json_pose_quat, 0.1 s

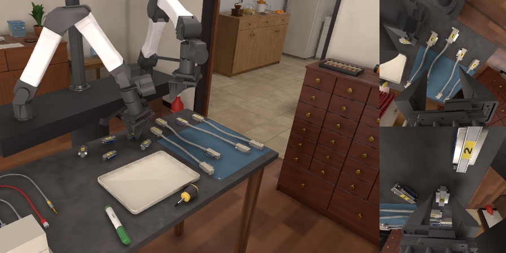R 307 -22 11, 8 33 -94, -98 22 0, 44. L 382 120 167, 2 -1 -100, -42 91 -1, 75. Camera 1087 -762 617, -51 73 -46, 79 60 8
{"right": {"position": [0.307, -0.022, 0.011], "rotation": [0.136, -0.615, 0.769, 0.107], "gripper": 0.044}, "left": {"position": [0.382, 0.120, 0.167], "rotation": [0.009, -0.213, 0.977, -0.005], "gripper": 0.075}}

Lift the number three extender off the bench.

{"right": {"position": [0.307, -0.021, 0.011], "gripper": 0.017}, "left": {"position": [0.382, 0.120, 0.166]}}
